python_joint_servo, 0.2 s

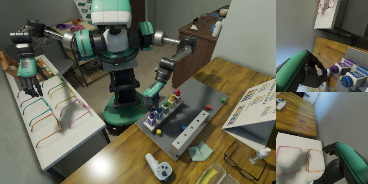R joints 56 119 -20 119 110 -63 18, 444 -399 277, 0 0 -100, 100 0 0, 96, tips 15 -12 123, 21 106 124, 4 106 125, -13 107 122, -28 104 102. L joints 106 50 -81 99 92 -53 -45, 628 107 164, 49 6 -87, -11 99 1, 2, tips 15 -36 124, 15 -63 125, 7 -44 69, -10 -41 61, -21 -40 55. Torso joints 133. Base. Camera 1035 -27 706, -70 11 -70, 21 98 -5
right.servo_j([0.982, 2.085, -0.342, 2.081, 1.926, -1.106, 0.320])
right.gripper.move(0.096)
right.move_thumb(0.015, -0.012, 0.123)
right.move_index(0.021, 0.106, 0.124)
right.move_middle(0.004, 0.106, 0.125)
right.move_ring(-0.013, 0.107, 0.122)
right.move_little(-0.028, 0.104, 0.102)
left.servo_j([1.852, 0.872, -1.413, 1.728, 1.609, -0.930, -0.788])
left.gripper.move(0.002)
left.move_thumb(0.015, -0.036, 0.124)
left.move_index(0.015, -0.063, 0.125)
left.move_middle(0.007, -0.044, 0.069)
left.move_ring(-0.010, -0.041, 0.061)
left.move_little(-0.021, -0.040, 0.055)
torso.move(0.133)
base.move(0.000, 0.000, 0.000)

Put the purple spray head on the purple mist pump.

right.servo_j([0.985, 2.085, -0.342, 2.080, 1.928, -1.107, 0.318])
left.servo_j([1.844, 0.858, -1.423, 1.730, 1.593, -0.907, -0.776])
left.gripper.move(0.000)
left.move_thumb(0.016, -0.041, 0.122)
left.move_index(0.016, -0.058, 0.124)
left.move_middle(0.007, -0.044, 0.068)
left.move_ring(-0.010, -0.041, 0.062)
